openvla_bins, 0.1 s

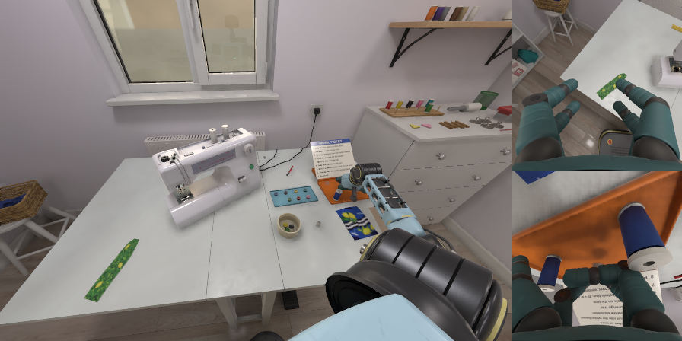R 422 75 821, 10 31 94, -98 -13 14, 54, tips 18 -92 115, 19 -21 84, -19 10 130, -19 -8 130. L -478 161 265, -41 26 87, 77 -41 48, 51, tips 19 34 131, 19 -33 131, -19 -33 131, -19 33 131. Base. Head -34 40. Camera 1374, 0 -76 -65

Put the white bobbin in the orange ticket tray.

128 130 129 128 128 128 125 128 128 128 128 128 128 128 128 128 128 128 128 128 128 128 128 128 128 116 128 128 128 128 128 128 128 128 128 128 128 128 128 128 128 128 128
